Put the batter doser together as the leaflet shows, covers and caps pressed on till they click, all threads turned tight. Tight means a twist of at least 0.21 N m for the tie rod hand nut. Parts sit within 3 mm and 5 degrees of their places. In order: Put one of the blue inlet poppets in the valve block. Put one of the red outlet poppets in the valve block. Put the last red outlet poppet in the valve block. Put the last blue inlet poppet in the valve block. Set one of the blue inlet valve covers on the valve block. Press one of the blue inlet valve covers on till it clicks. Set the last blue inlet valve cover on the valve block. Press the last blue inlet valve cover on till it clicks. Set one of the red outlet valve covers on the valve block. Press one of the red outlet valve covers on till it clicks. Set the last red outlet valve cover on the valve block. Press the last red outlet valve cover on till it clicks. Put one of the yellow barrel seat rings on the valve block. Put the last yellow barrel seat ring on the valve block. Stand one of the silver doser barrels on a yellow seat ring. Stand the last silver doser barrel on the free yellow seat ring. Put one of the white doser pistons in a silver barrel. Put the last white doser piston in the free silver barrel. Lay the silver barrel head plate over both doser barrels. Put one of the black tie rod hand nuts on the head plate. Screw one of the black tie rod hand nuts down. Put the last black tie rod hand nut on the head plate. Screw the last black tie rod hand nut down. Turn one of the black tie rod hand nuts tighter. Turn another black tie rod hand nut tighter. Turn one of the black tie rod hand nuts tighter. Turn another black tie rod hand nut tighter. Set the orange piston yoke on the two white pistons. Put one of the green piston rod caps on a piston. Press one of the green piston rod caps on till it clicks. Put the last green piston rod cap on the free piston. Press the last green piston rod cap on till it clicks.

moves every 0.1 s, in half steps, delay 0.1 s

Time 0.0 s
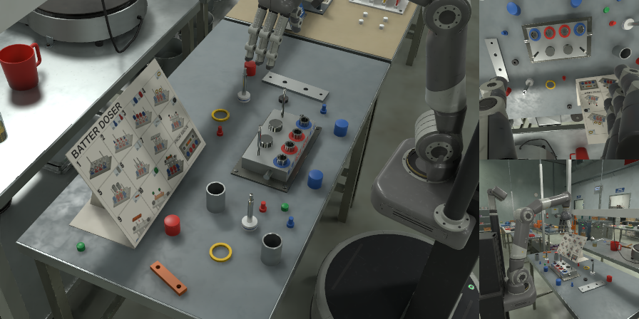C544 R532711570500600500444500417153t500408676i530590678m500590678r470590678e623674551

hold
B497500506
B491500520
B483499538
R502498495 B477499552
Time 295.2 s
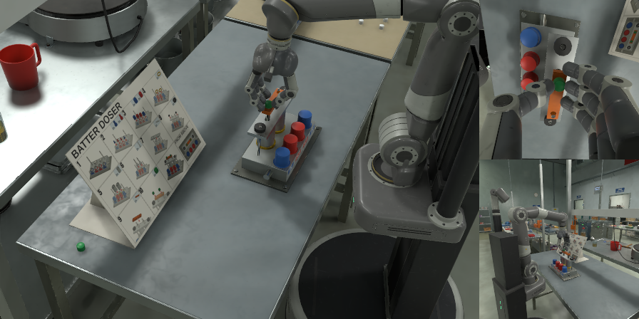C544 R528752562494600502405494532015t500481675i530513677m500519679r470514677e628672541

hold
hold
Rt500502500m500496499
Rt500501500m500499500
Rt500498500i500502500m500502500r500502500
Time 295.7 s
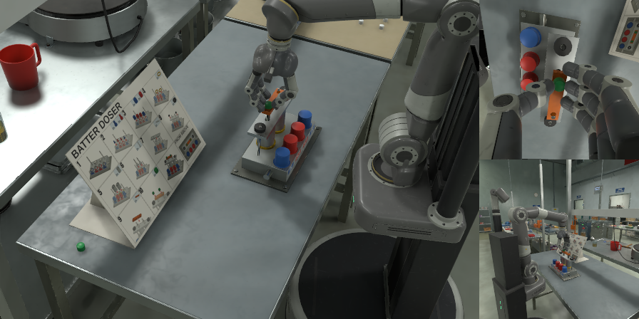C544 R528752562494600502405494532015t500481676i530513677m500519679r470514677e628672541

Rt500497500i500503500m500503500r500503500
Rt500496500i500505500m500504500r500505500
Rt500494500i500509500m500505500r500508500
Rr500508501
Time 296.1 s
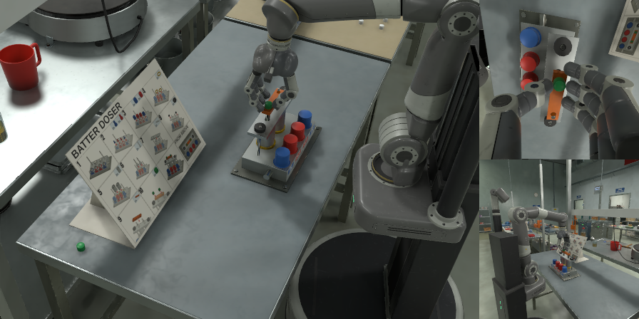C544 R528752562494600502405494532021t500478676i530517677m500522679r470517677e628672541

Rm500502499
Ri500503500
hold
R500494500i500501501r500501500
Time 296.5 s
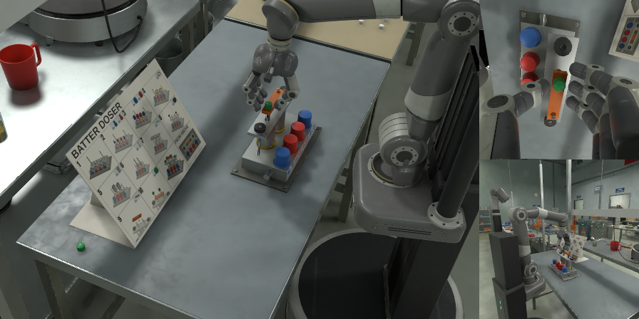C544 R528752562494600502405494532028t500474676i530524677m500525678r470524678e628672541

R500482500
R496476502
R491478504
R477486508
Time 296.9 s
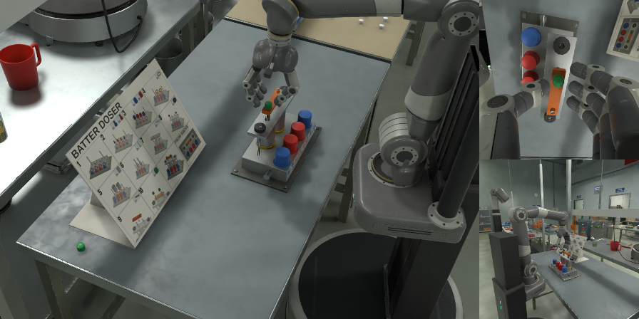C544 R527748562494600502405494532028t500474676i530524678m500525678r470524678e628672541

R468496512
R470506511
R485510505
R498514501
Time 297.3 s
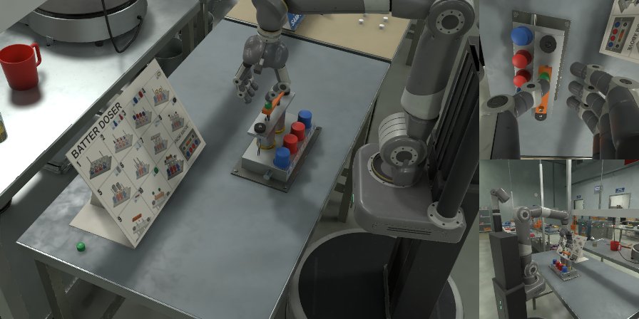C544 R521748564494600501405494532028t500474676i530524678m500525678r470524678e622672542

R502522499
R500530500
R498536501t500497502
R498536501t500494503
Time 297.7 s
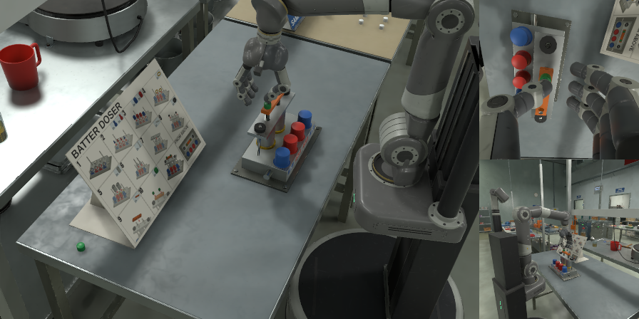C544 R522749564495600501405495532023t500479672i530524678m500525678r470524678e621671542

R496536502t500492505
Rt500490506
Rt500489507
Rt500488507
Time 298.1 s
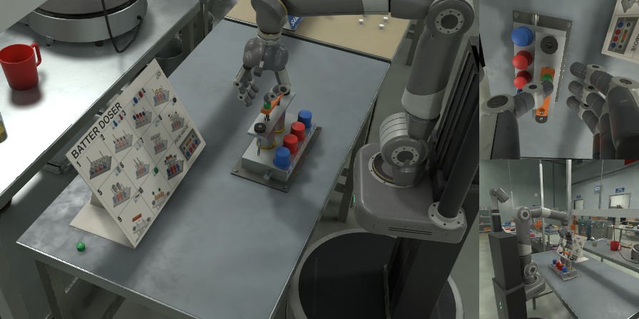C544 R522749564495600501405495532022t500479672i530524678m500525678r470524678e621671542

R496528502t500486507
R496518502t500485507
R496506502t500486507
R500496500t500487506
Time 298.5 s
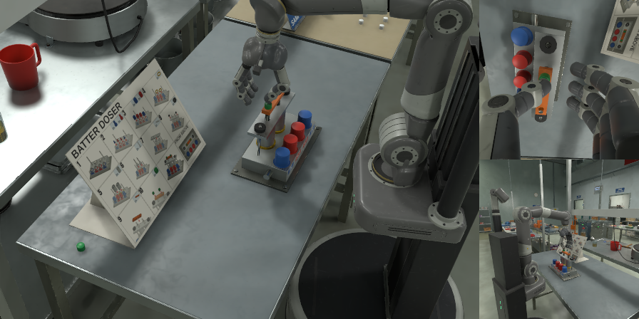C544 R521748564496600501405495532029t500472677i530524678m500525678r470524678e621672542

R502494499t500489504
hold
Rt500504497
Rt500508496
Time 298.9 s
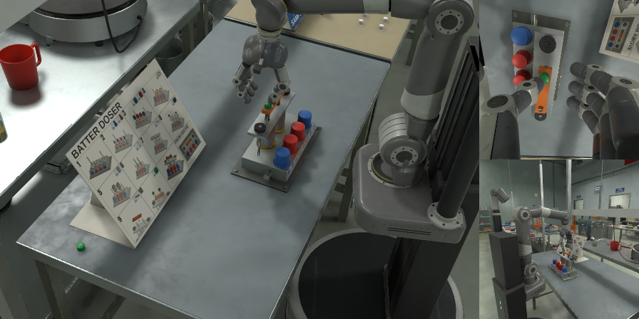C544 R522747564494600501405494532038t500464680i530524678m500525678r470524678e622672542

Rt500509496
R500498500
R500490500e502490504
R500478500e502478504
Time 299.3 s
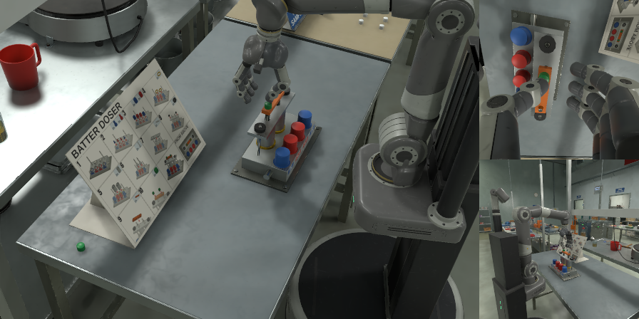C544 R522746564494600502405494532029t500472676i530524678m500525678r470524678e622671542

R500470500e501466502
R500462500e500460500
R500452500e500458500
R501450502e500460500
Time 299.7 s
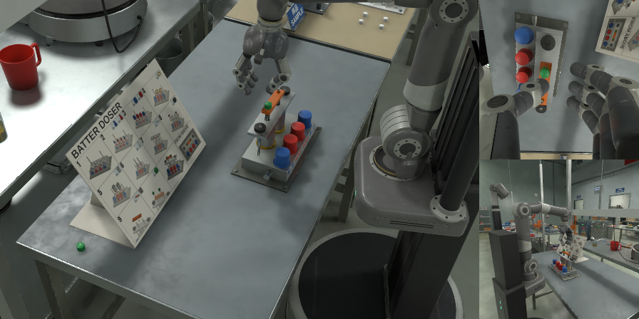C544 R522737564494600502405494532029t500473676i530524678m500525678r470524678e622663542

R500456500e500460500
R500458500e500460500
R500462500e500460500
R500462500e500460500
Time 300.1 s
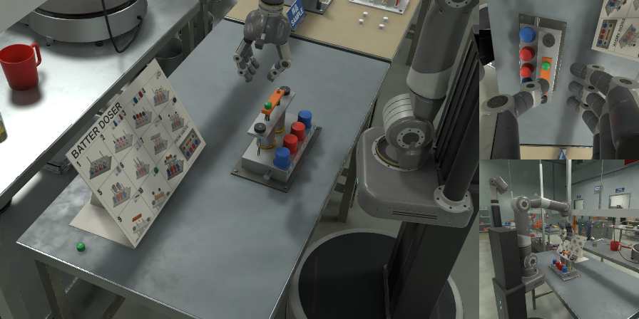C544 R522728564494600502405494532029t500473676i530524678m500525678r470524678e622654542

R500460500e500460500
R500462500e500460500
R500462500e500460500
R500460500e500460500
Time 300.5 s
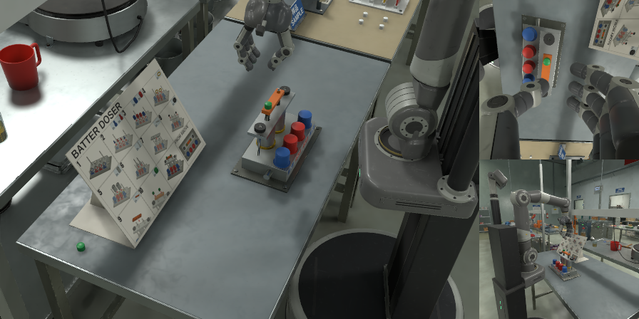C544 R522718564494600502405494532029t500473676i530524678m500525678r470524678e622645542

R500458500e500460500
R500460500e500460500
R500462500e500460500
R500462500e500460500
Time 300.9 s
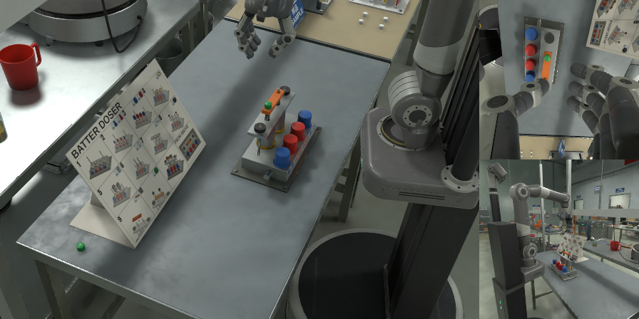C544 R522709564494600502405494532029t500473676i530524678m500525678r470524678e622636542

R500460500e500460500
R500462500e500460500
R500462500e500460500
R500466500e500460500
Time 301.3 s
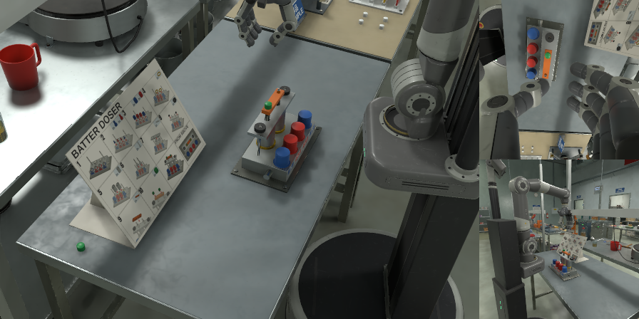C544 R522701564494600502405494532029t500473676i530524678m500525678r470524678e622627542

R500476500e500464500
R500488500e500478500
hold
hold
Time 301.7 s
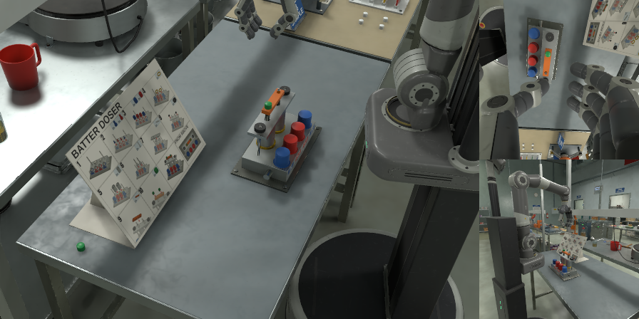C544 R522698564494600502405494532029t500473676i530524678m500525678r470524678e622621543

hold
hold
hold
B499500502
B498500510
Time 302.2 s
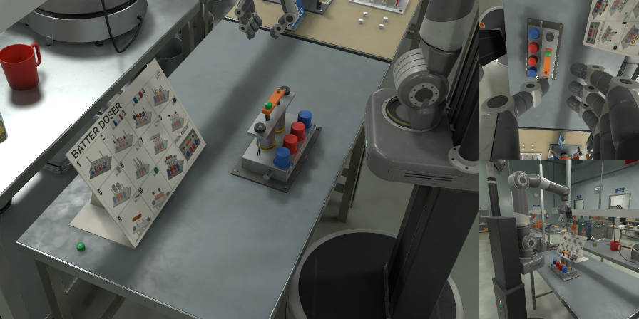C544 R522698564494600501405494532029t500473676i530524678m500525678r470524678e622622542

B495500523
B492500536
B490500547
R501498497 B488499556
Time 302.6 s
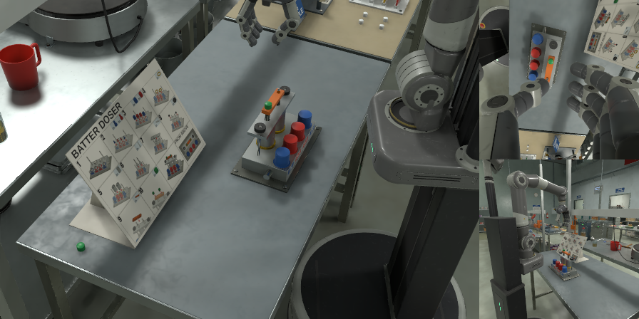C544 R523698552494600501403494522029t500473676i530524678m500525678r470524678e625622541

B487499564
B485499569
B484499572
B484499573
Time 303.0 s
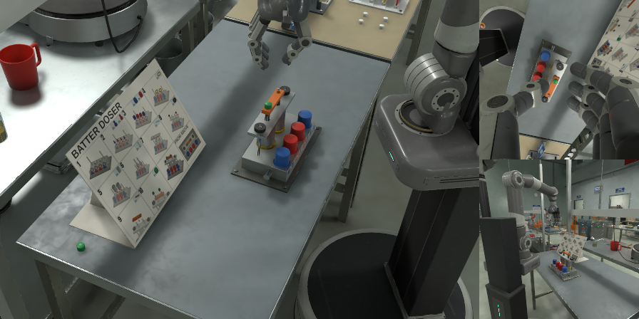C544 R531697525494600499400494498029t500473676i530524678m500525678r470524678e632622539

B484499573
B485499570
B486499565
B488499557
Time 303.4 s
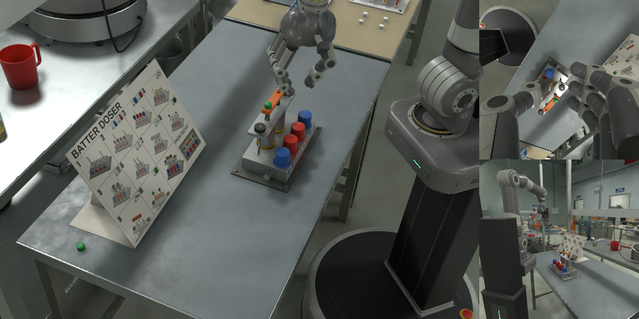C544 R541697506494600498402494479029t500473676i530524678m500525678r470524678e638622539

B490499548
B492499538
B494499526
R500500502 B497500513
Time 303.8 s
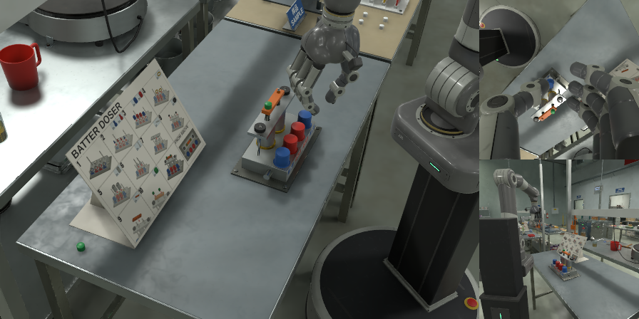C544 R550697495494600498406494468029t500473676i530524678m500525678r470524678e642622540

R497500503 B503500503
B513500497
B527499494
B540499492
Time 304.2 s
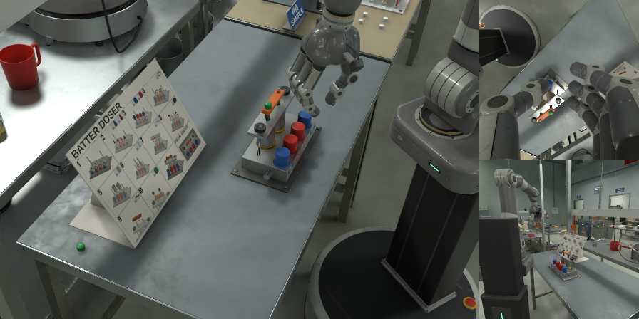C544 R545697494494600497405493468029t500473676i530524678m500525678r470524678e637622537

B549499492
B556499490
B559499488
B558499488
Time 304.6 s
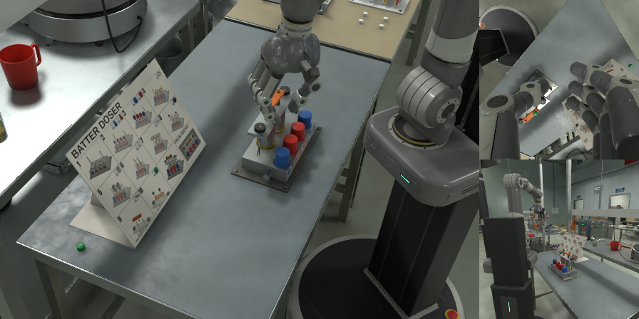C544 R521697485494600498404494472029t500473676i530524678m500525678r470524678e616622526

B554499489
B547500491
B536500493
B524500494
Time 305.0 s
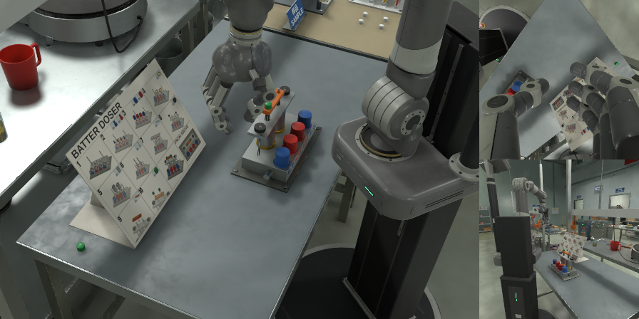C544 R501698479495600498403494474029t500473676i530524678m500525678r470524678e597622517

hold
hold
hold
hold
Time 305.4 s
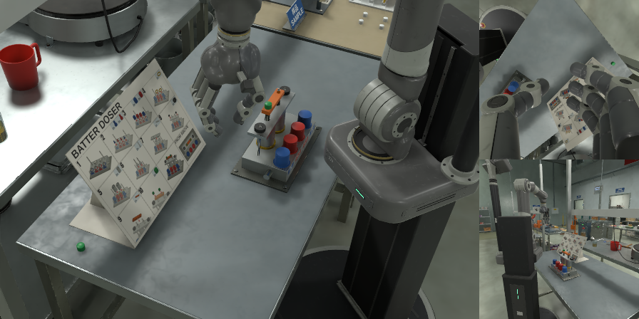C544 R499697478494600498403494475029t500473676i530524678m500525678r470524678e595622516

hold
hold
hold
hold
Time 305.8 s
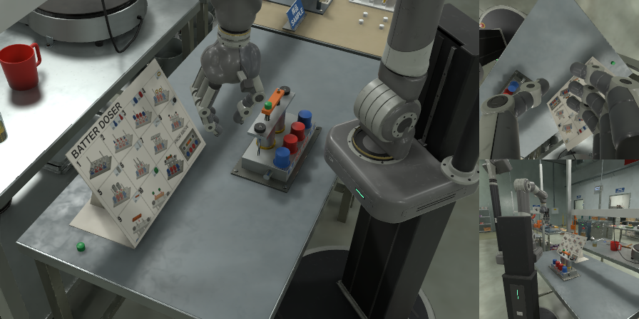C544 R499697479494600498403494475029t500473676i530524678m500525678r470524678e595622516

hold
Rt500498501i500504501m500502501r500504501
Rt500484505i500524505m500517505r500524505
Rt500460506i500561500m500540506r500561501
Rt500444501i500587483m500555501r500587484
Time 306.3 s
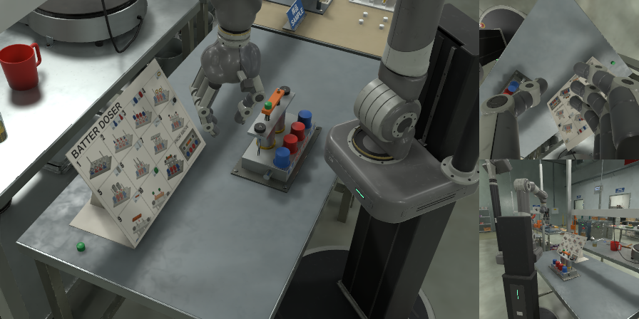C544 R499697479494600498403494475056t500460681i530547683m500540683r470547683e595622516

Rt500448496i500577475m500550496r500577475
Rm500532493
Rt500482495r500519486
Rt500492497i500506495m500505498r500507494
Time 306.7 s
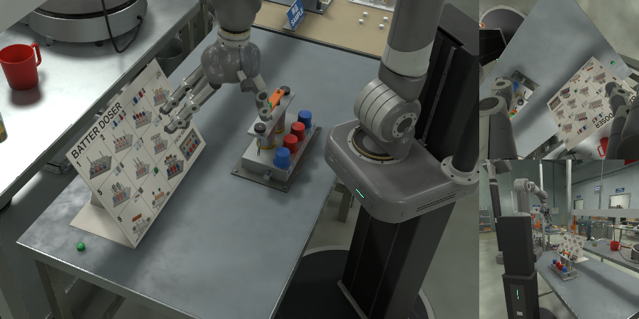C544 R499697479494600498403494475153t500411678i530622659m500589679r470622660e595622516

hold
R494500497t500506499m500492500
R481500493500502500500t500511499m500488500
R466512487502504500500m500488500
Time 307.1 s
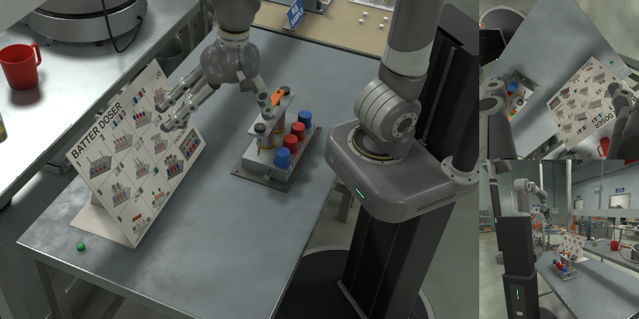C544 R496698478494600498403494476141t500416677i530624657m500581678r470624657e593622515

R448532480502504500500t500509499m500489500
R437552476502506500500t500507500m500489500
R429562475504508501500t500508500m500489500
R427568475504510503500t500507500m500489500
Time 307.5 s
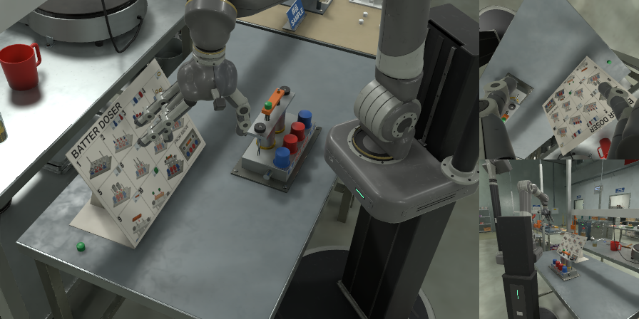C544 R484708473495600501402495480123t500424676i530625657m500569678r470624657e579622507

R427572477504510503500t500507500m500489500
R428572481506510503500t500507500m500489500
R425572484506512503500t500508500m500489500
R425572486506514503500t500508500m500489500
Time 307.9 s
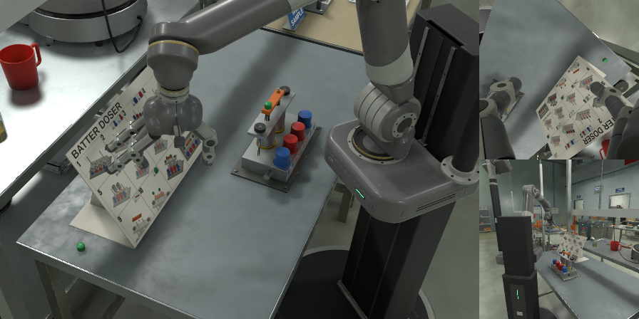C544 R468724469495600506401495488102t500431676i530625657m500557678r470624657e560628498

R425572490506514503500t500509500m500488500
R424574494506512503500t500509500m500488500
R425574499506512503500t500509500m500488500
R425572503506514503500t500509500m500488500
